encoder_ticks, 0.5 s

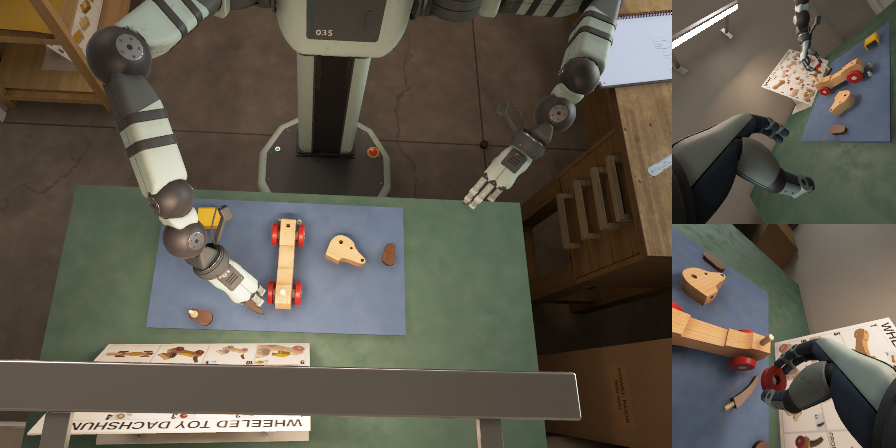R joints 111 32 43 76 18 -26 -80, 612 -175 121, -1 0 -100, 61 79 -1, 31, tips 12 17 105, 20 59 105, 5 61 105, -8 35 48. L joints 110 100 72 129 37 -8 -96, 420 284 187, 26 -23 -94, -72 60 -35, 62, tips 13 -2 105, 20 -77 105, 5 -76 105, -8 -34 55. Torso joints 790. Base. Camera 795 -55 1065, -32 6 -95, -1 100 6
3315,2409,2534,2911,2256,1755,1135,31,12,17,105,20,59,105,5,61,105,-8,35,48,3296,3181,2871,3518,2465,1959,954,62,13,-2,105,20,-77,105,5,-76,105,-8,-34,55,790,0,0,2048

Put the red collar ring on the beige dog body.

3303,2324,2594,2901,2297,1797,1195,16,13,31,101,20,53,104,5,54,103,-8,36,47,3295,3180,2870,3519,2463,1961,954,62,13,-2,105,20,-77,105,5,-76,105,-8,-34,55,791,0,0,2048
